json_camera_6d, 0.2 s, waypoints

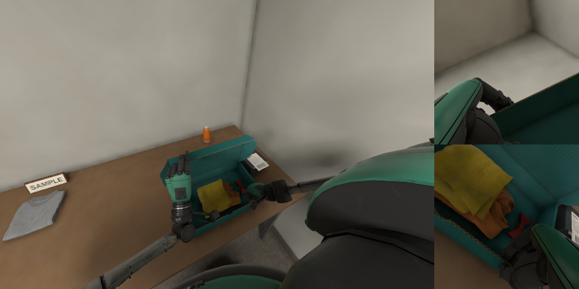R 164 269 664, 6 82 57, -47 -48 74, 0, tips 15 39 124, 21 53 126, 4 52 125, -12 51 122, -28 48 109. L -115 56 517, -14 -69 71, -3 72 69, 41, tips 12 -9 124, 25 -73 130, 7 -56 126, -10 -43 56, -21 -41 51. Base. Head -26 41. Camera 689, 0 -75 -66
{"right": {"position": [0.164, 0.269, 0.664], "rotation": [-0.881, 0.314, -0.353, -0.468, -0.478, 0.743], "gripper": 0.000, "thumb": [0.015, 0.039, 0.124], "index": [0.021, 0.053, 0.126], "middle": [0.004, 0.052, 0.125], "ring": [-0.012, 0.051, 0.122], "little": [-0.028, 0.048, 0.109]}, "left": {"position": [-0.115, 0.056, 0.517], "rotation": [0.989, -0.075, 0.128, -0.034, 0.722, 0.692], "gripper": 0.041, "thumb": [0.012, -0.009, 0.124], "index": [0.025, -0.073, 0.130], "middle": [0.007, -0.056, 0.126], "ring": [-0.010, -0.043, 0.056], "little": [-0.021, -0.041, 0.051]}, "base": [0.000, 0.000, 0.000], "head": [-0.449, 0.719]}

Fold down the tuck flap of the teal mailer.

{"right": {"position": [0.164, 0.268, 0.663], "rotation": [-0.882, 0.313, -0.351, -0.466, -0.479, 0.744], "gripper": 0.000, "thumb": [0.016, 0.058, 0.116], "index": [0.020, 0.044, 0.122], "middle": [0.004, 0.047, 0.122], "ring": [-0.012, 0.049, 0.121], "little": [-0.027, 0.048, 0.108]}, "left": {"position": [-0.110, 0.062, 0.506], "rotation": [0.989, -0.075, 0.127, -0.034, 0.720, 0.693], "gripper": 0.038, "thumb": [0.012, -0.009, 0.123], "index": [0.025, -0.074, 0.130], "middle": [0.006, -0.050, 0.123], "ring": [-0.011, -0.042, 0.057], "little": [-0.021, -0.041, 0.051]}, "base": [0.000, 0.000, 0.000], "head": [-0.450, 0.719]}
